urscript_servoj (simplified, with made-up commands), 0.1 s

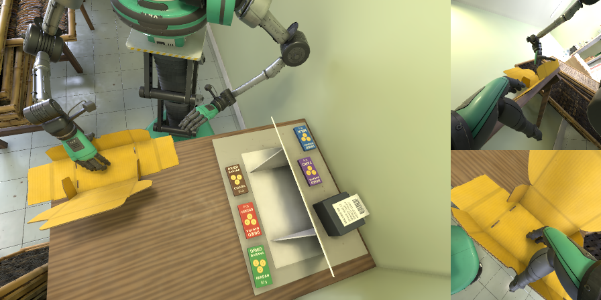R joints 28 36 -32 101 51 -84 1, 443 -168 878, -33 -7 -94, 77 55 -32, 96, tips 15 -14 123, 21 105 124, 5 111 124, -12 107 122, -28 104 102. L joints 12 67 -88 110 -116 -55 149, 261 125 823, 61 -51 -61, -47 39 -79, 96, tips 15 12 123, 21 -106 124, 4 -106 125, -12 -107 122, -28 -104 102. Torso joints 331. Base. Camera 711 230 1606, -42 7 -91, -9 99 12
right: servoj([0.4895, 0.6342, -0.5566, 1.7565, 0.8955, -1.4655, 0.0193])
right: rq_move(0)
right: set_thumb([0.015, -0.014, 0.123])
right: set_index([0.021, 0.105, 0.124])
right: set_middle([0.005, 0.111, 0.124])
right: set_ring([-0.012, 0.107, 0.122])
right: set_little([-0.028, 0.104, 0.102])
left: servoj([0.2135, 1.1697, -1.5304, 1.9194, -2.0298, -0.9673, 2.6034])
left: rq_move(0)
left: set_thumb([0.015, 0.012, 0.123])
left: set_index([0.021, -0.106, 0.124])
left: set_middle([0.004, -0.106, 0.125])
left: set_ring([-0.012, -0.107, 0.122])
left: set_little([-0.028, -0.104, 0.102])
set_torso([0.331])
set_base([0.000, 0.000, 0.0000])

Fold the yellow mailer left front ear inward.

right: servoj([0.4980, 0.6236, -0.5717, 1.7275, 0.9043, -1.4858, 0.0090])
right: rq_move(13)
right: set_thumb([0.015, -0.012, 0.123])
right: set_index([0.021, 0.106, 0.124])
right: set_middle([0.008, 0.104, 0.126])
right: set_ring([-0.012, 0.106, 0.122])
left: servoj([0.2144, 1.1699, -1.5297, 1.9202, -2.0285, -0.9653, 2.6032])
left: rq_move(30)
left: set_thumb([0.067, -0.033, 0.117])
left: set_index([0.023, -0.125, 0.114])
left: set_middle([0.004, -0.125, 0.121])
left: set_ring([-0.013, -0.117, 0.119])
left: set_little([-0.029, -0.107, 0.100])
